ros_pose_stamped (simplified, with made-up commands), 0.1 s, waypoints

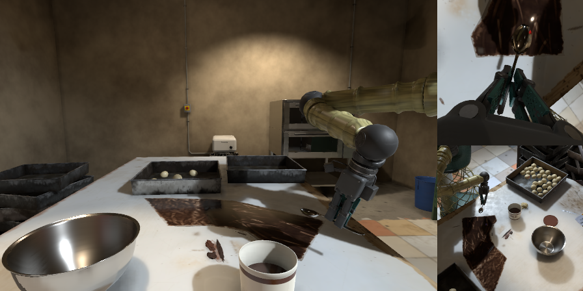R 366 -510 108, -5 -34 -94, -99 15 0, 9. Camera 1050 -294 400, -71 -70 -14, -70 71 -1
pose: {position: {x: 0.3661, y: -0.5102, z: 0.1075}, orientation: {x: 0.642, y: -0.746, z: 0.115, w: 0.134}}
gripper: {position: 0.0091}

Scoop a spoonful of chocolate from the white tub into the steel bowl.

pose: {position: {x: 0.3849, y: -0.5086, z: 0.1229}, orientation: {x: 0.674, y: -0.718, z: 0.118, w: 0.124}}
gripper: {position: 0.0000}
